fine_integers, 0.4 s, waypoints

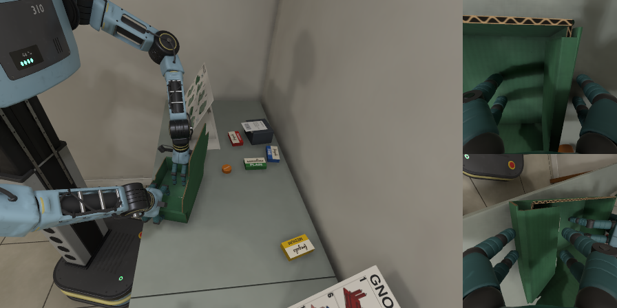R 395 -67 868, -2 57 -82, -2 82 57, 62, tips 19 -40 130, 19 38 131, -19 38 130, -19 -40 130. L 406 142 817, 0 2 -100, -4 100 2, 101, tips 19 58 131, 19 -59 131, -19 -58 131, -19 58 131. Base. Camera 662 -506 1524, -7 75 -66, 98 17 8
39549,-6658,86763,342,-29886,-9285,6188,1889,-4027,12959,1857,3781,13080,-1857,3780,13041,-1857,-4014,13048,40616,14160,81663,598,-31397,-389,10134,1852,5837,13129,1857,-5917,13069,-1857,-5809,13080,-1857,5826,13083,0,0,0

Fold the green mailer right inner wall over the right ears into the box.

39509,-6406,85283,332,-30441,-7211,5173,1889,-3527,12859,1857,3218,12985,-1857,3217,12939,-1857,-3164,12946,40590,14196,81127,597,-31287,-857,10059,1853,5864,13061,1857,-5812,13101,-1857,-5887,13129,-1857,5805,13070,0,-3,-2
